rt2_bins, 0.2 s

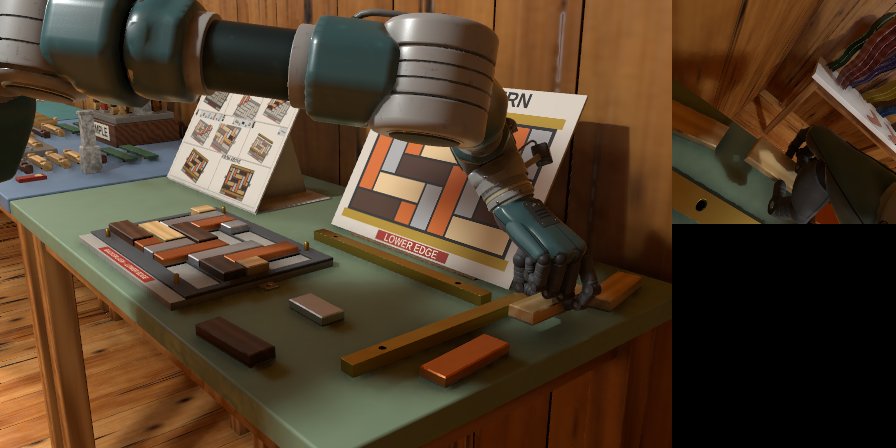R 440 -551 881, -1 -2 -100, -40 -92 2, 19, tips 17 23 107, 17 69 108, 7 44 65, -9 41 57, -21 40 53. Base. Camera -379 -698 1232, 84 46 -29, 47 -88 -2

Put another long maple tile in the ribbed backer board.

0 130 147 151 130 126 149 245 128 128 128 128 128 128 128 129 127 127 129 128 128 128 128 128 128 128
